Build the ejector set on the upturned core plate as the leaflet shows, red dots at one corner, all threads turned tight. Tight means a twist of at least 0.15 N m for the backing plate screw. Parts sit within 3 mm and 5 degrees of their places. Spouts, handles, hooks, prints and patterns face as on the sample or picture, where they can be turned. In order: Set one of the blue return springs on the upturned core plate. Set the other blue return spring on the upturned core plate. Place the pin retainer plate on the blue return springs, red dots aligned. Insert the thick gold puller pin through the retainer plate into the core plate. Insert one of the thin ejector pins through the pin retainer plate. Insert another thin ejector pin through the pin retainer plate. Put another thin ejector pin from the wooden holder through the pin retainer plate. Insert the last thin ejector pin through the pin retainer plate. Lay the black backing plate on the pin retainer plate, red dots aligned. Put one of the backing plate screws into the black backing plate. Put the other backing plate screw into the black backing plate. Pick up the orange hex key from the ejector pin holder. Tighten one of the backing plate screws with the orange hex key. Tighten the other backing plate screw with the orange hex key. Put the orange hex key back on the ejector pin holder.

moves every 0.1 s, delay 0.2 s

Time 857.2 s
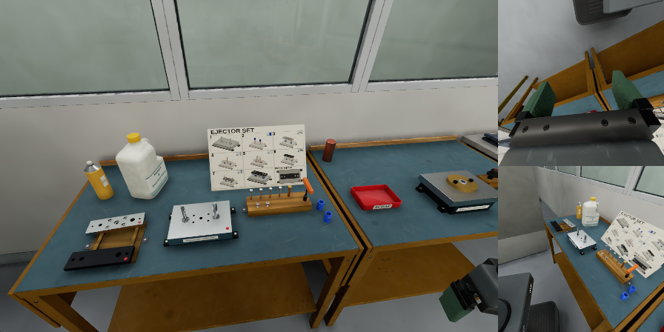C536 R606612291500600499401500516094e538542244

hold
B500500502
B500500507
B500500515
B500500523
B500500531
B500500537
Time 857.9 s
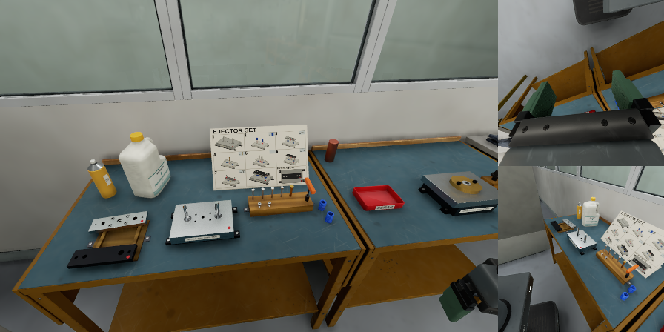C536 R606612291500600499401500516094e538542244

B500500544
B500500550
R499500501 B500500556
B500500561
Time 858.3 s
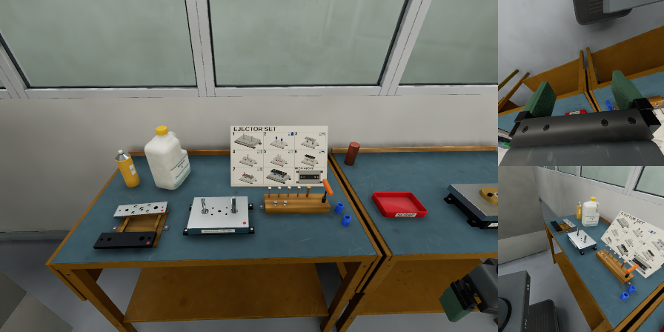C536 R606612291500600499401500516094e538542244

B500500565
B500500571
B500500575
B500500579
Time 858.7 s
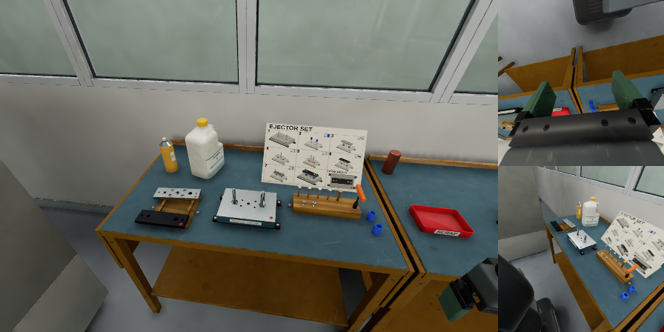C536 R606612291500600499401500516094e538542244

B500500582
B500500584
B500500586
B500500586
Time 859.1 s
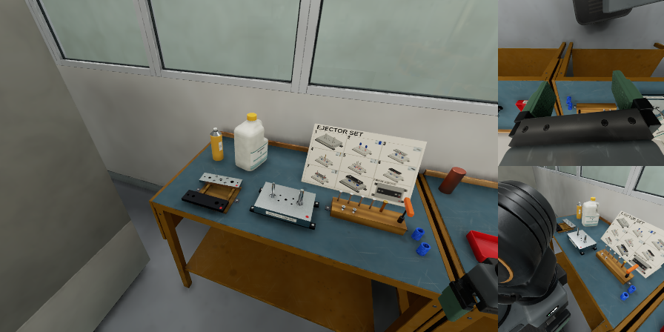C536 R606612291500600499401500516094e538542243

B500500587
B500500586
B500500586
B500500584
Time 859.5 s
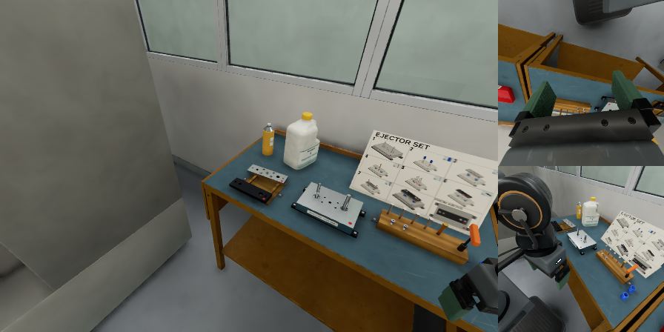C536 R606612291500600499401500516094e538542243

B500500582
B500500579
B500500576
B500500571
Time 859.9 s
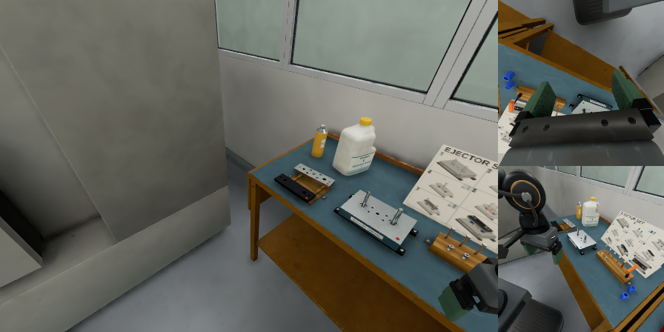C536 R606612291500600499401500516094e538542243

B500500566
B500500561
B500500555
B500500550
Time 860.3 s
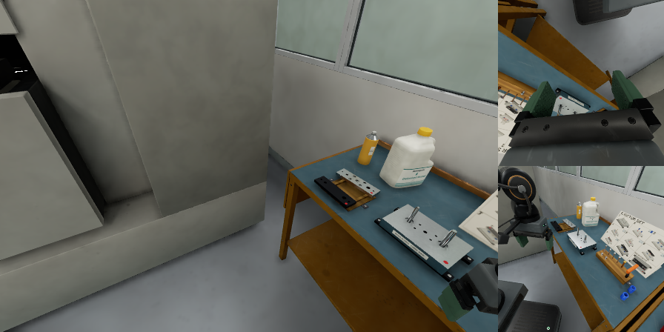C536 R606612291500600499401500516094e538542244

B500500543
B500500536
R501500500 B500500528
B500500522
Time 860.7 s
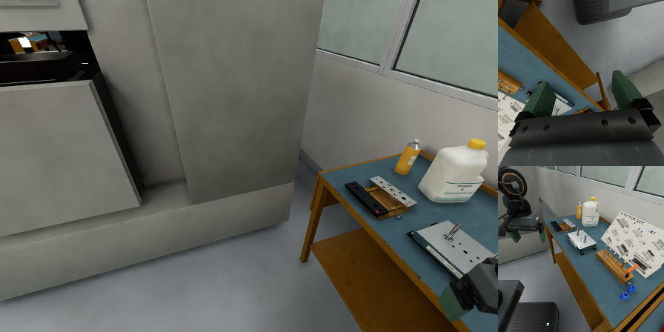C536 R606612291500600499401500516094e538542244

B500500515
R500500499 B500500507
B501500498
B504500490
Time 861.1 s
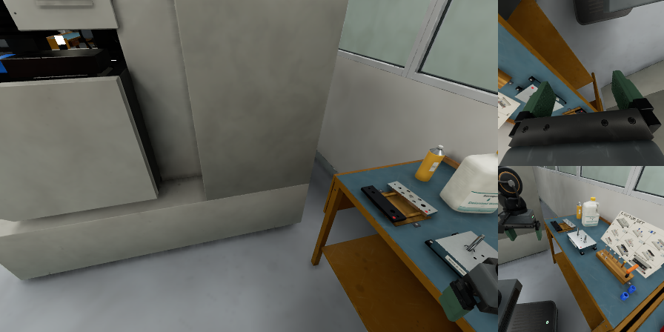C536 R606612291500600499401500516094e538542244

B508500479
B512500469
R501500500 B516499460
B519499452
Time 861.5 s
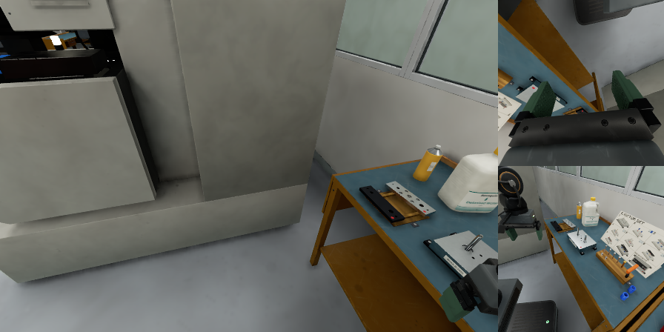C536 R606612291500600499401500516094e538542245

B523499446
B525499440
B528498432
B529498427
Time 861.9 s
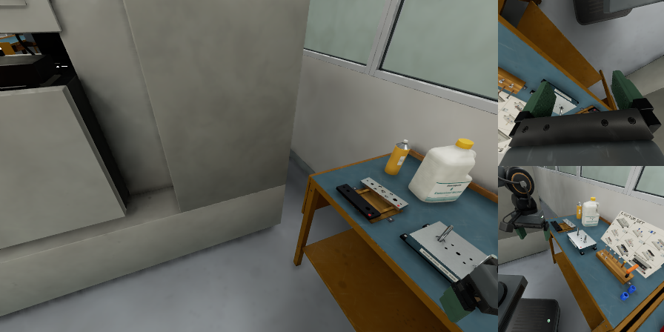C536 R606612291500600499401500516094e538542244

B532498424
B533498422
B534497417
B534497416
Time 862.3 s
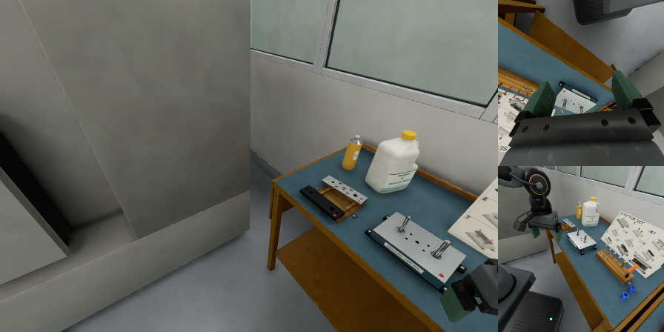C536 R606612291500600499401500516094e539542246

B535497417
B534497420
B533497420
B532497423
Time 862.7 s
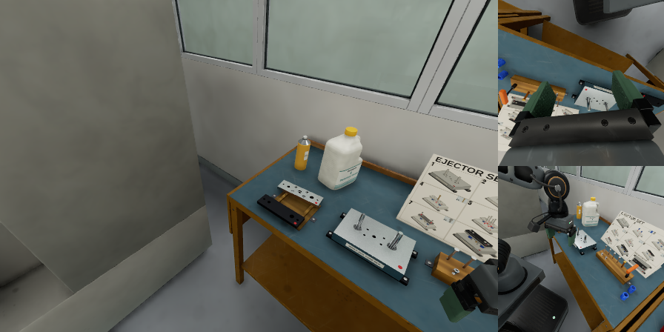C536 R606612291500600499401500516094e539542246

B530498430
B528498435
B525498440
B522498446
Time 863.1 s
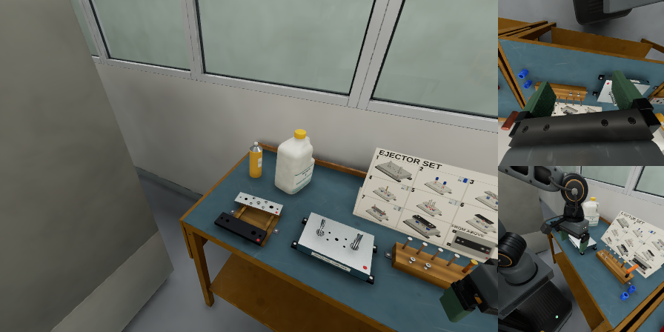C536 R606612291500600499401500516094e539542245

B519498454
B516499463
B512499472
B508499480
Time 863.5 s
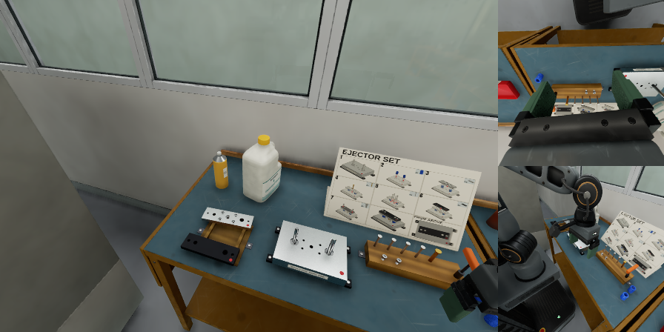C536 R606612291500600499401500516094e538542244

B504499488
R499500500
hold
hold
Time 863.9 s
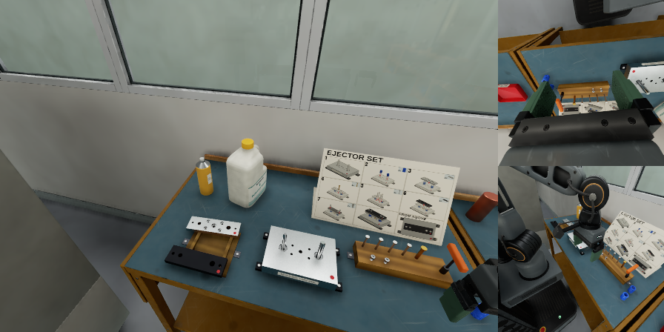C536 R606612291500600499401500516094e538542244

hold
R507501504501496500460 B500500500
R515503509501492500460
R524506515501488500460
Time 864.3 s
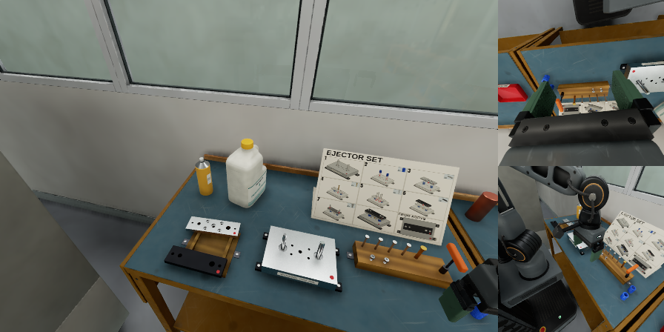C536 R606612291500600499401500515094e539541245

R529509519502484500500
R531512520503482499463
R532514520503482499500
R531516520503482500500
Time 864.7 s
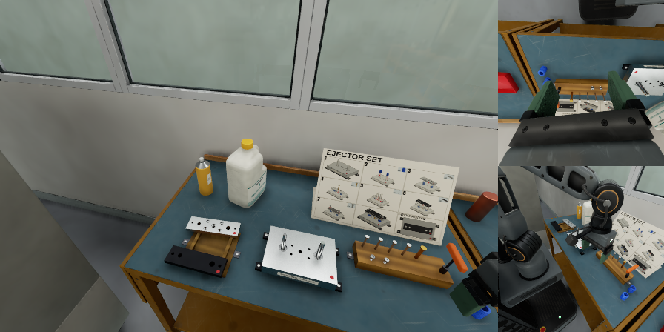C536 R616615298499600502400499495074e551540252

R531517520503482500500
R531518520503482500500
R530518520503482500500
R530520519503482500500
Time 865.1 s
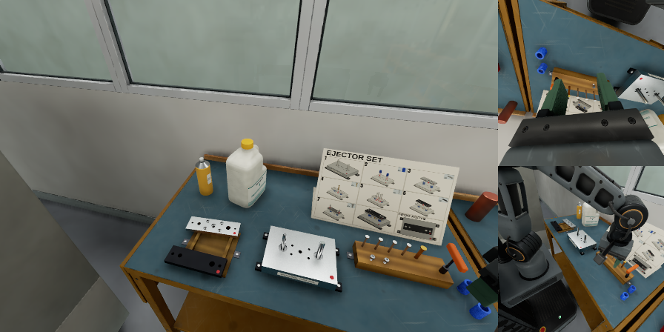C536 R629622306498600505405500469050e565543262

R530520519503482501500
R529520519502482501500
R528521519502481501500
R527522518502482501500
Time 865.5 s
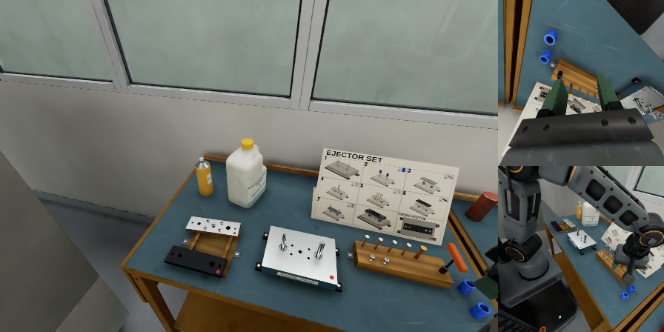C536 R642630315494599508417499445050e580549270

R527523517502482501500
R527524517502482501500
R526524516502482501500
R523524514502483502500
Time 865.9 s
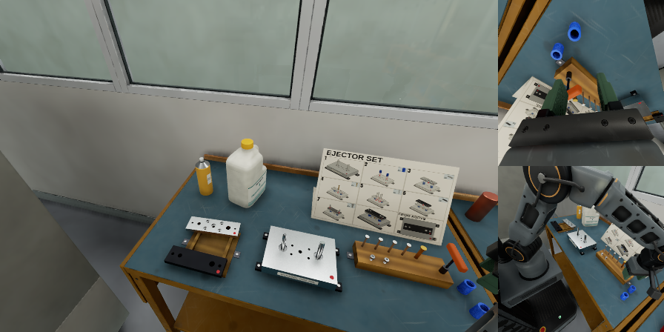C536 R653640323489599508435499424050e593559278

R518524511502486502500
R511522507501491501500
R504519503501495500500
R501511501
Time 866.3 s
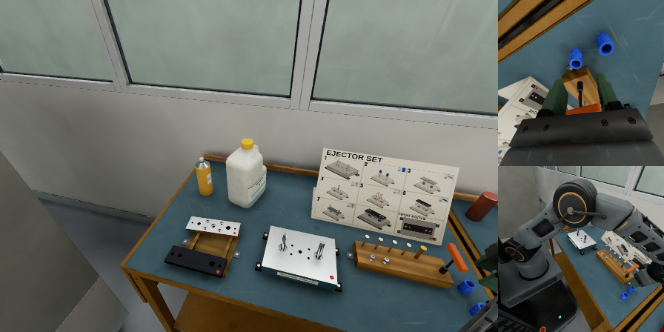C536 R662650328484598508453500412050e603570283

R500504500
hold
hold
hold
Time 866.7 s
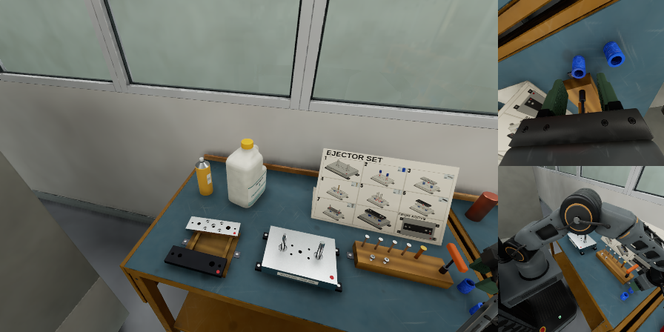C536 R663655329484598508456500410050e604572284

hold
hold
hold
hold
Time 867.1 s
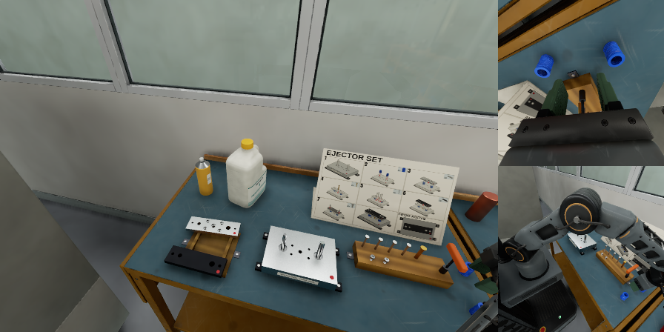C536 R663654329484598508456500410050e604572284

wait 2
R506499508499499498500
R512497516498498496500
R519495526497498494500
R523492532496498492500
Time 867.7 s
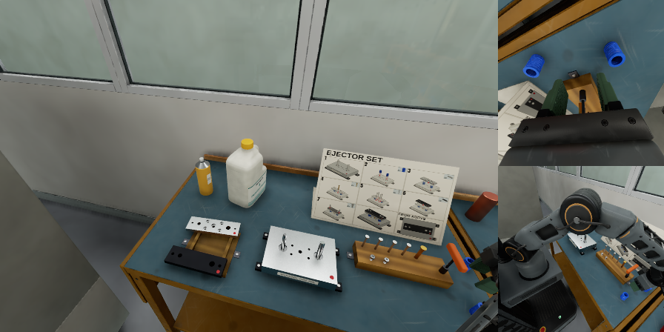C536 R664654331486599507457500410050e605574286

R524493533496497492500
R521497529497497493500
R513505518498499495500
R506511508499500497500
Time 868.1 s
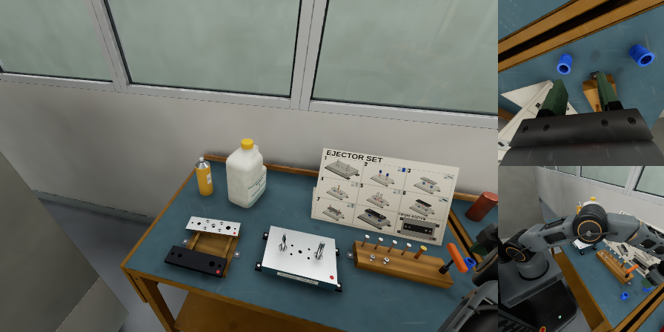C536 R674651344496600501460500408050e608588294

R502509502
hold
hold
hold
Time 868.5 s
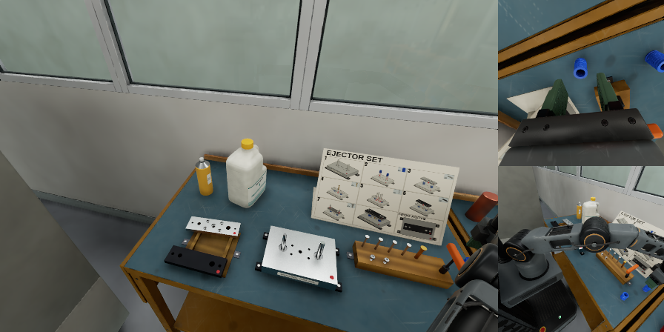C536 R676655347500600500461500408050e609593296

hold
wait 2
R501508500500500500492
R501516500
R501522500
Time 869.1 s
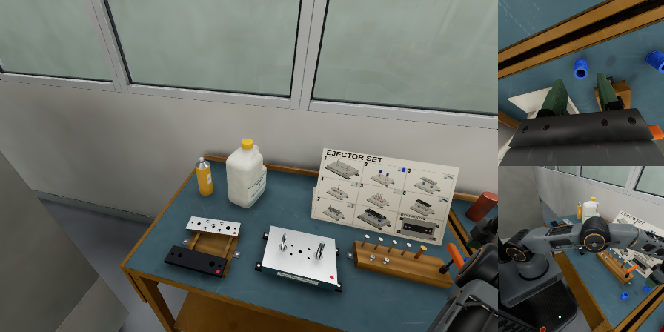C536 R676656347500600500461500408050e609593296

R500522500
R500519500
R500514500
R500507500
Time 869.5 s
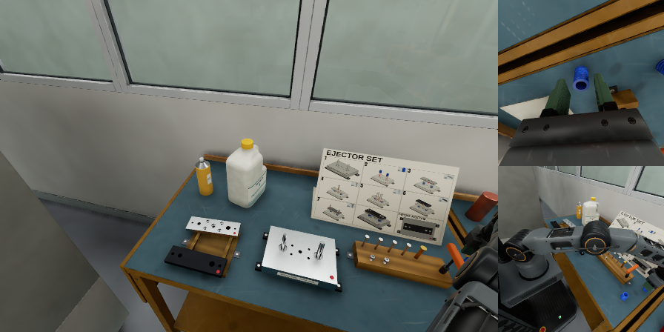C536 R676664347500600500461500408042e610596297

hold
hold
R500500500500500500476
hold
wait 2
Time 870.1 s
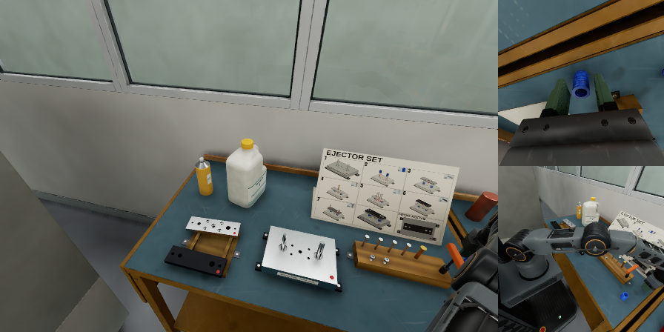C536 R676667347500600500461500408042e610597297

hold
hold
hold
hold
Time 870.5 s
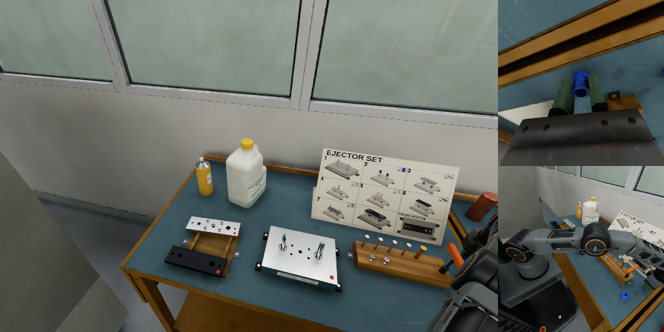C536 R676667347500600500461500408025e610597297

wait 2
R500489501
R498478505500502500500
R489474518500507500500
R479477531500513500500
R468481534500517500500
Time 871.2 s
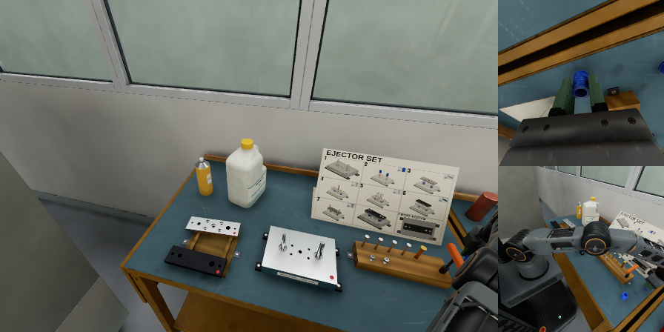C536 R676662348500600500460500408025e610596297

R460482528500518500500
R454482521500518500500
R451483517500518501500
R450484513500518501500
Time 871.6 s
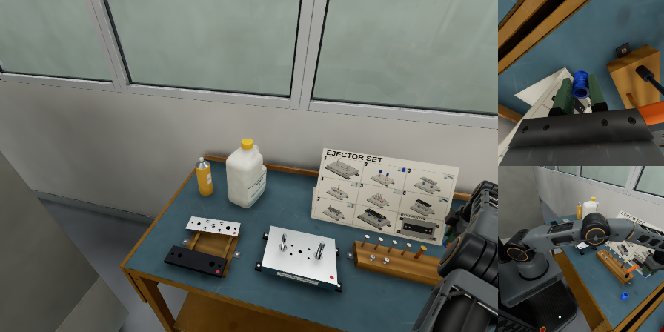C536 R661653361501600500438500422025e600586303

R449485511500518501500
R448485509500518500500
R448485507500517500500
R448486505500517501500
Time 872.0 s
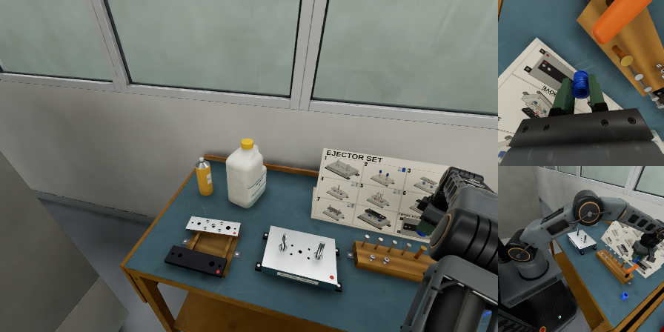C536 R639646366500600500419500441025e588571302

R448486503500518501500
R448487502500518501500
R448487500500518501500
R447487498500518501500
